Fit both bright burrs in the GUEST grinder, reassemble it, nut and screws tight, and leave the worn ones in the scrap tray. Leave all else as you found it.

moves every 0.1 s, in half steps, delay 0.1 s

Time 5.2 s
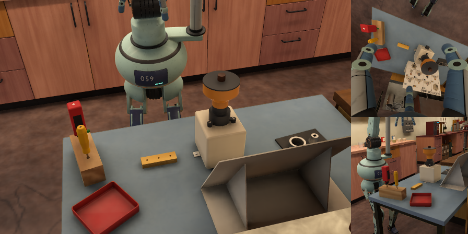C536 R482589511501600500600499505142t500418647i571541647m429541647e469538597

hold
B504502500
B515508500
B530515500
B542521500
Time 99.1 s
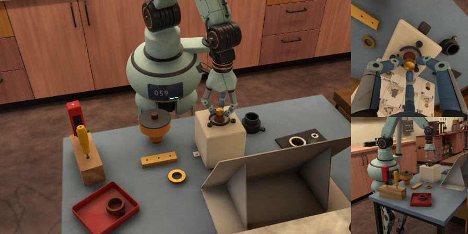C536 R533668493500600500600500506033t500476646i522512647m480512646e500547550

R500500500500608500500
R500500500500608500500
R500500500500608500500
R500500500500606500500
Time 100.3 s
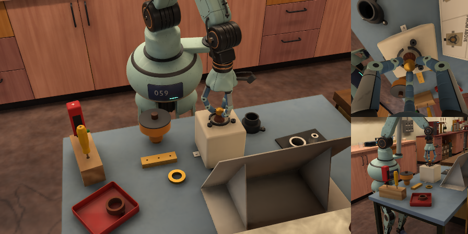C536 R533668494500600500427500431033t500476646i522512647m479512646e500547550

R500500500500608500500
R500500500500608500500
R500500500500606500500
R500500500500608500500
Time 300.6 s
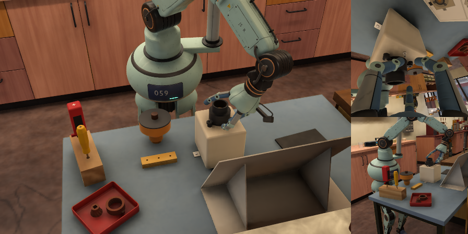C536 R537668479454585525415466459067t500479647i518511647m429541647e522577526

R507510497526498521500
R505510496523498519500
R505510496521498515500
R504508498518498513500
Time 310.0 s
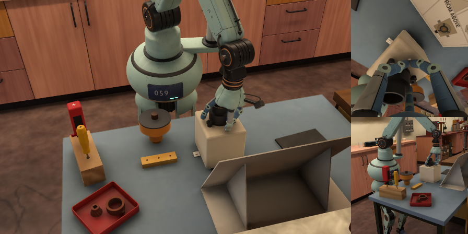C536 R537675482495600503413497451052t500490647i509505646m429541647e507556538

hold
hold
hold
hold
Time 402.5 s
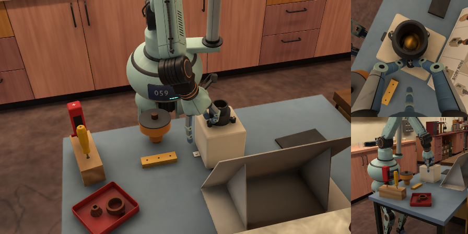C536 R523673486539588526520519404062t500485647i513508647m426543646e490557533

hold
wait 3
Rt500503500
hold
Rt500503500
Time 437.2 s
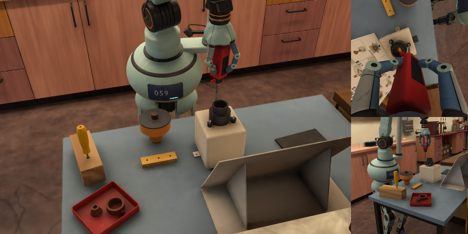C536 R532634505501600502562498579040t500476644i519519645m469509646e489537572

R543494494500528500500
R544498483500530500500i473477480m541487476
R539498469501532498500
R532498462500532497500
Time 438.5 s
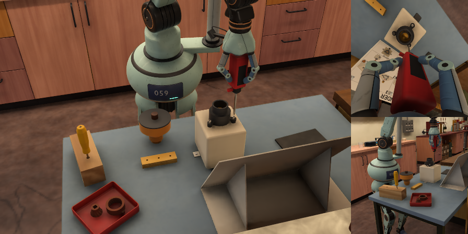C536 R544636490503600501592497539039t500476644i526515646m474515645e498542559

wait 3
R500502500
R499512502
R498520503
R499522502
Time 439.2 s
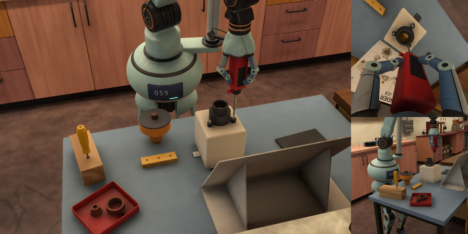C536 R544638490503600500592497539039t500476644i526515645m474515645e498543558

R500520500
R500520500
Ri466480479m534481479
hold
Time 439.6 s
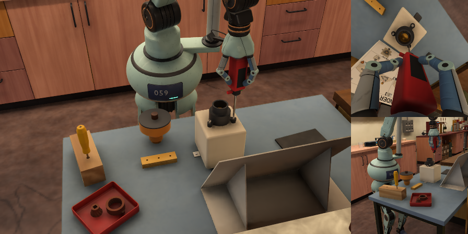C536 R544638491503600500592497539039t500477644i526515645m474515645e498543558

hold
hold
hold
hold
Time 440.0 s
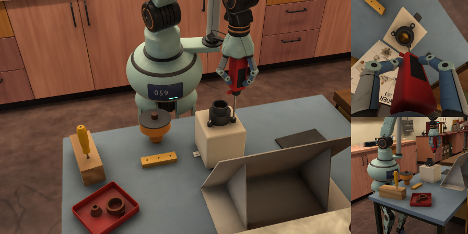C536 R544638491503600500592497539039t500476644i525515645m474514645e498543558

hold
R500514500
hold
R500512500
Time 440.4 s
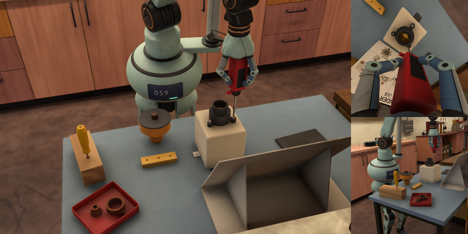C536 R544639491503600500592497539039t500476644i525515645m474514645e498543558

R500510500
hold
hold
R500512500
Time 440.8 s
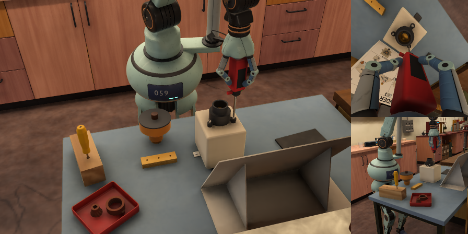C536 R544639491503600500592497539039t500476644i525515645m474514645e498543558

hold
hold
hold
hold
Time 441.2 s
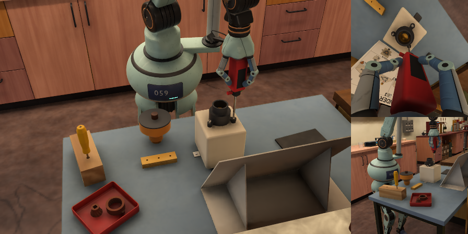C536 R544639491503600500592497539039t500476644i525515645m474514645e498543558

hold
hold
hold
R500510500
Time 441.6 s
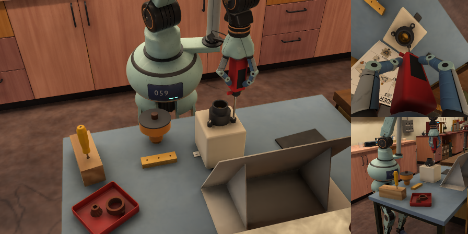C536 R544639491503600500592497539039t500476644i525515645m474514645e498543558

hold
R500510500
hold
hold
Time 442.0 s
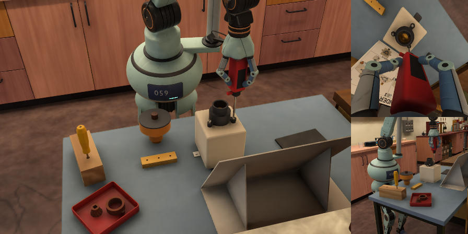C536 R544639491503600500592497539039t500476644i526515645m474514645e498543558

hold
hold
hold
hold
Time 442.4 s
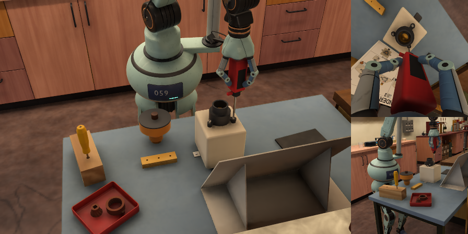C536 R544639491503600500592497540039t500476644i526514645m475515645e498543558

Ri465482479m532480480
hold
R500510500i463484478m530478480
hold
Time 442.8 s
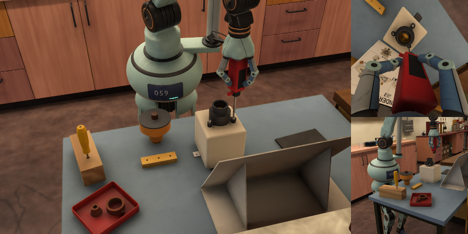C536 R544639490503600500591497540039t500476644i530511645m479517645e498543558

Ri460488479m526475481
Ri458490479m524473482
Ri455493478m521471482
hold
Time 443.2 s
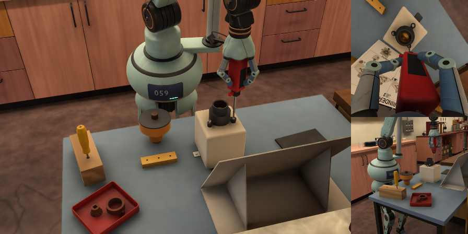C536 R544639490502600500591498541039t500477644i533509645m482519644e499543558

R499504502500502500500t501523488i455494478m520469482
R502498501500498500500t501523488i454495478
R503496500500490500500t501523488m520468481
R501496498501480498500t501524488i454495477
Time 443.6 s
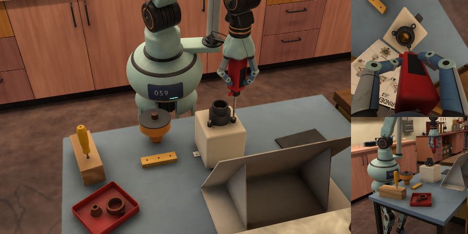C536 R544639491502600501588498547039t500476644i531510646m480517645e499543558

R501494498501476498500
R501494498500476500500t501524488i454493476
R501494498500476500500
R502492497500474500500t501524487i459490477m527474479
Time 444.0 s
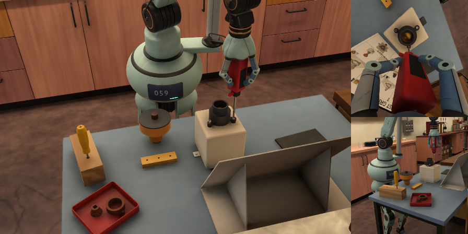C536 R544639491502600502576497564039t500476645i525515646m474512646e499543557

R502492497498474499500
R501494498498476499500t501525487i464487478m532478478
R500492500500476500500t501525487i467485479m535480478
R501492498500474500500t501524487i469484481m537482478
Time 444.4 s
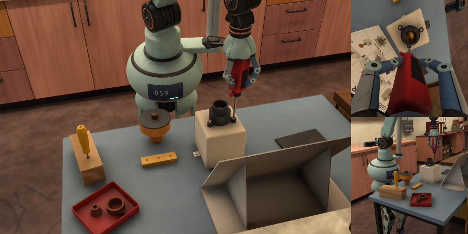C536 R544639490502600502561498579039t500476645i519519645m468507646e499543557

R501492498500484500500t501524487i472482481m539484477
Rt501524487i474480482m541486477
Rt501524487i475479482m541487477
hold
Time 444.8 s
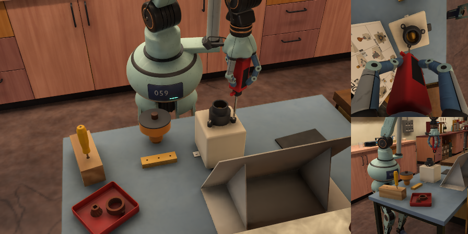C536 R544638490501600502555498583039t500476644i518519645m468507646e499543557

Ri475478482m541487477
R500488500500504500500m541488477
R500474497500510500500
R492476484501516498500i474478481m541488477
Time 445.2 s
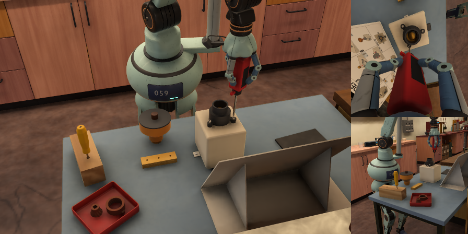C536 R544636490501600502558498581039t500476644i521517645m470510646e499543558

R483486468501524498500
R472494463500530500500
R463498466500532500500t500524488i469479480
R454498479500532500500m536484478
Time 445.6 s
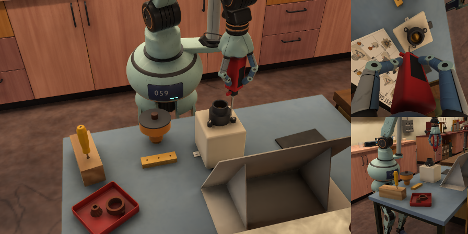C536 R539634483503600502574497567039t500477644i525515645m474513646e498544555

R448498490500532500500
R449498505500532500500i466481479
R453500518500532500500
R464504523500526500500
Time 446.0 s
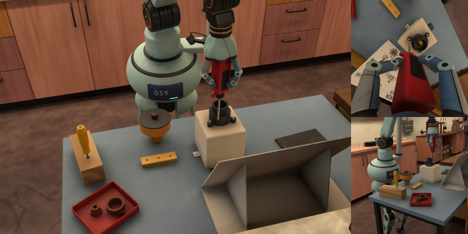C536 R528634483503600502588496547039t500476644i526514646m474514645e494542558

R475508521500518500500
R486506512
R496502505500502503500
hold
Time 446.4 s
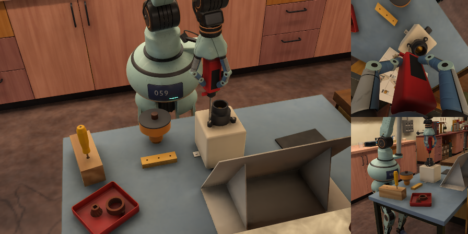C536 R524636486503600501592497540039t500476644i526514646m474514645e492541560

R501498498500500500500
hold
R500498500
hold
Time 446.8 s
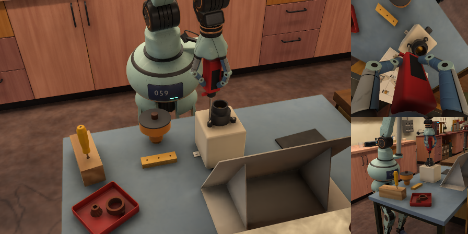C536 R524636486503600501592497540039t500476644i526514646m474514645e492541560

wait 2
R500502500
R500510500
R501516498
R500522500
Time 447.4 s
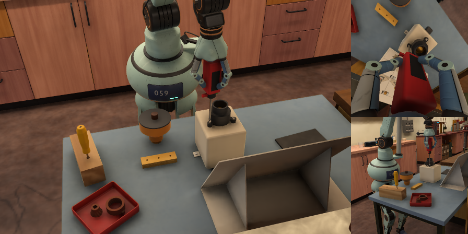C536 R524638485503600501592497540039t500477644i526514645m474514645e492541559

R500520500
R500520500t500523488m534482479
R500520500
hold
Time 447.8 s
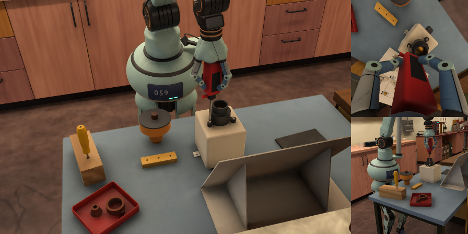C536 R524638485503600501592497540038t500477644i525515645m474513645e492541559

hold
hold
hold
hold
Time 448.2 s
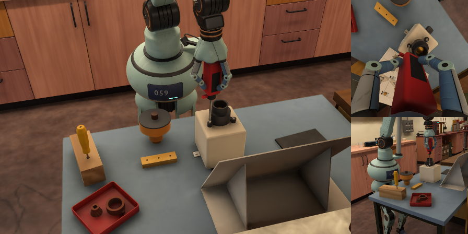C536 R524638485503600501592497540038t500477644i525515645m474513645e492541559

hold
R500514500
hold
R500512500
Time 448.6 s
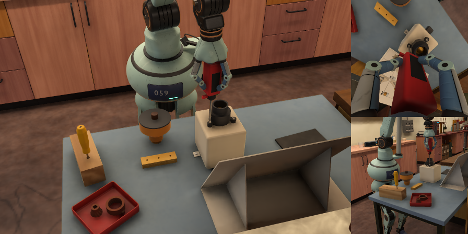C536 R524639485503600501592497540038t500477644i525515645m474513645e492541559

hold
hold
hold
hold
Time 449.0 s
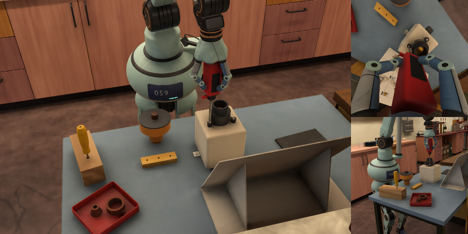C536 R524639485503600501592497540038t500477644i525515645m474513645e492541559

hold
hold
hold
hold
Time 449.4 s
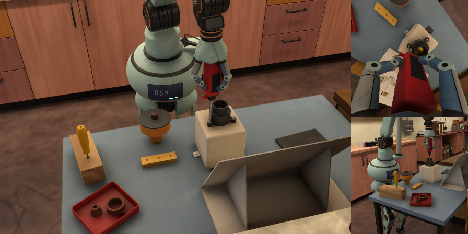C536 R524639485503600501592497540038t500477644i525514645m474513645e493541559

R502510501
R502512501
hold
hold
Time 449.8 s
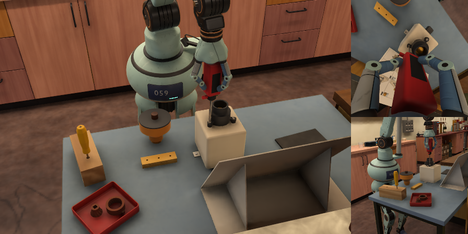C536 R525639485503600501592497540038t500477644i525515645m474513645e493541559

hold
hold
R499510502
hold
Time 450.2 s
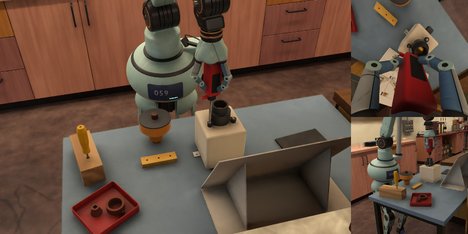C536 R525639485503600501592497540038t500477644i525514645m474513645e493541559

hold
R500506500
hold
R500508500i465482479m532481480
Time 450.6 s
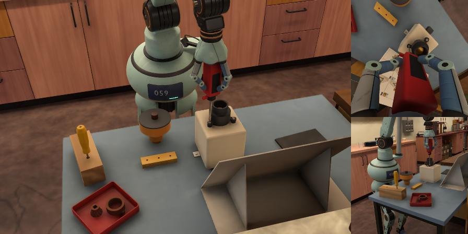C536 R525639485503600501592497540038t500477644i527513645m475515645e493542559

hold
Ri463484479m531479480
hold
Ri460488478m527476481
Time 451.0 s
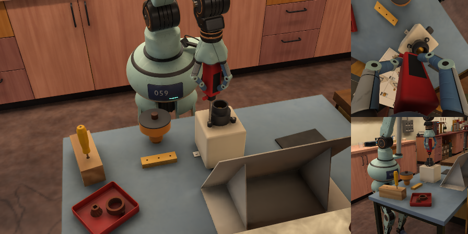C536 R525639485503600501591497541039t500477644i531509645m480518645e493542559

Ri458491478m524474481
Ri455494478m521471481
hold
Rt501523488i454496477m520469481
hold
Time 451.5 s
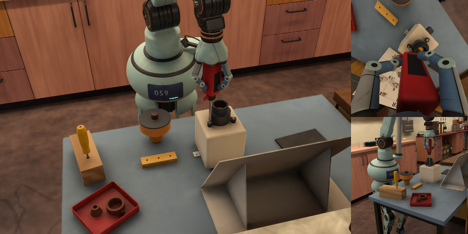C536 R525639485503600501591497542039t500477644i533508645m482518644e493542559

Rt501523488i453497477m519468481
hold
Rt501523489i452498477m519467481
Rt501523488i452499476m518466480
Rt501523488i451500476m518465480
R500502500500504500500t502523488i451500476
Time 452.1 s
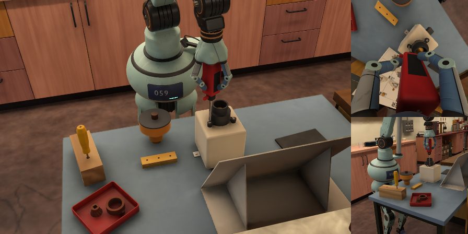C536 R525639485503600501591497542038t500477644i532509645m481517644e493542559

R500498500500500500500t502523489i451501476m518465480
R500496500501492498500t502523488m518465479
R501496498501482498500t502523488i451501475m519465479
R501494498500478500500t502523488m520466479
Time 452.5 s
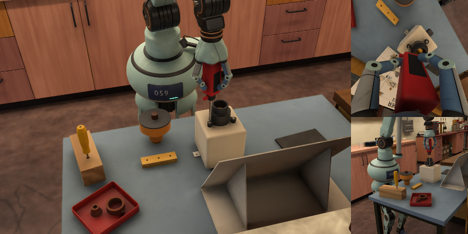C536 R524639486503600502585497552038t500477644i529513646m477514645e493542559

R502494497500478500500t502523488
R502494497500478500500t502523488
R502492497500478500500t502523488i457494476m526471478
R501492498500478500500t502523488i460492477m529473478
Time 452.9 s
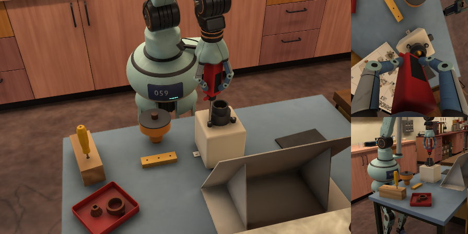C536 R525639486502600502572497569038t500477644i522518645m471509646e493542558

R501492498500476500500t502523488i463491478m531476478
R501492498500476500500t502523488i466489479m533478478
R501492498501478498500t502523488i468487480m535481478
R501492498500486497500t502523488i470485481m537483478
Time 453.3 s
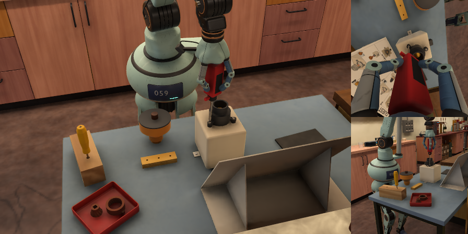C536 R525639486501600503557497582039t500477644i517521645m468504645e493542558

Rt501523488i472483481m538485478
Rt501522488i474480481m540487478
hold
R499496502t501522488i475479481m541488478
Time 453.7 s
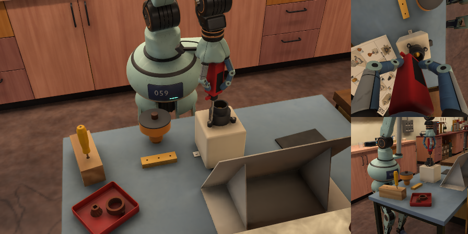C536 R525638485502600503555497583038t500478644i517521645m468505645e493542558

R499482502500502500500t501522488i475478481m541489478
R496466502
R474462501500506500500i474477481m541490478
R446470503500510500500
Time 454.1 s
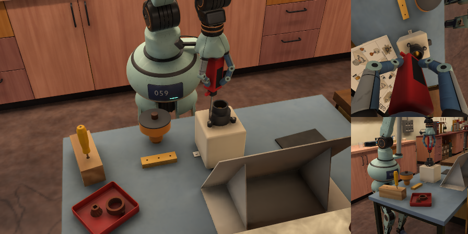C536 R523633486502600502557497582038t500478644i519519645m469507646e492541561

R420486504500512500500i474477480m541490477
R402504506500514500500
R395514506500516500500i473476480m541490478
R395518506500516500500
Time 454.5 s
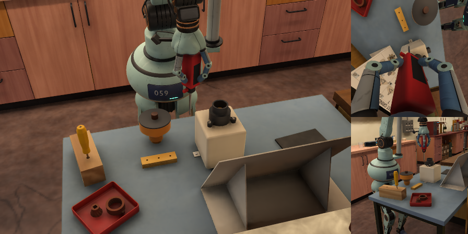C536 R502633486503600502565496576038t500478644i523516646m472511646e487539565

R398518505499516502500
R398516505500516503500i467480478m537486478
R397516507502516501500
R397518507500514500500
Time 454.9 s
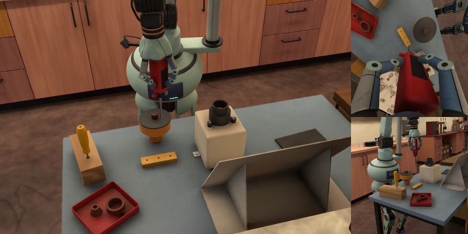C536 R480637487504600502574496567038t500478644i527514646m475513646e483539565

R398518505499514502500
R398518505500516503500t500522489i464482477m534484479
R396518504500516503500
R396518504500516500500
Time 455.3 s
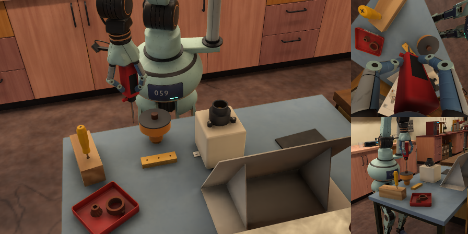C536 R457641487504600501581496558038t500478644i526514646m475513646e478540562

R398518505500516500500
R396518504500516503500
R398518505500516503500
R400520505500514500500
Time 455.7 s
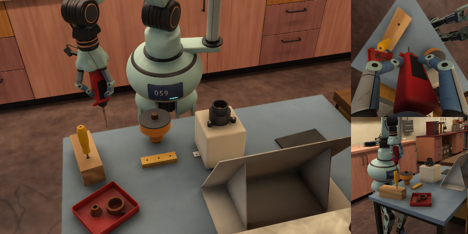C536 R434646488504600501588496548038t500478644i526514646m475513646e470544555

R406530504500514500500
R417540502499514502500
R447542501500510503500
R479540502500506503500
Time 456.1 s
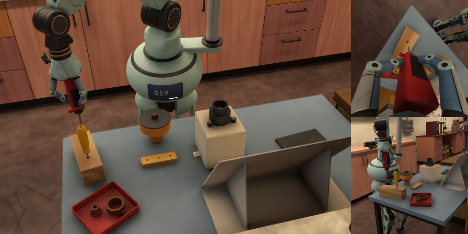C536 R417654489505600501592495539038t500478644i526514646m475513646e460549549

R496524502
hold
R500498500500500500500
hold
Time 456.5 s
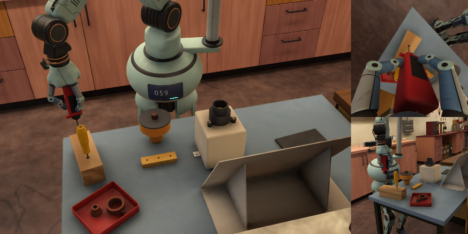C536 R416657489504600501592496538038t500478644i526514646m475513646e459550548

Ri464483477m535486479
hold
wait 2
R501504498501500498500
R502508497502500497500
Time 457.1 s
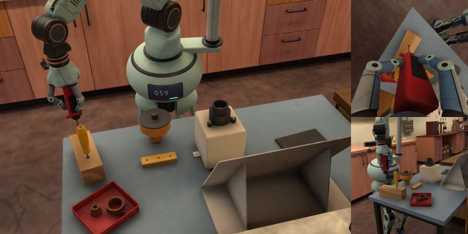C536 R416658489504600501592496538038t500478644i526514646m475513646e459550547

R502510497
R501512498
R500522500500498500500
R500534500
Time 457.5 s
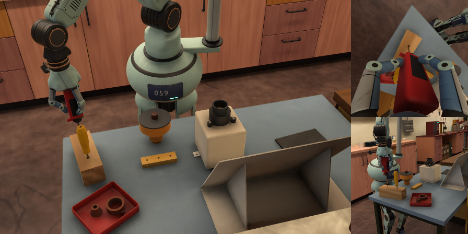C536 R416662488505600502592494538038t500478644i526514646m475513646e458552546

R500546500500496500500
R500550500500496500500
R500546500500496500500
R500538500t501521489i463482476
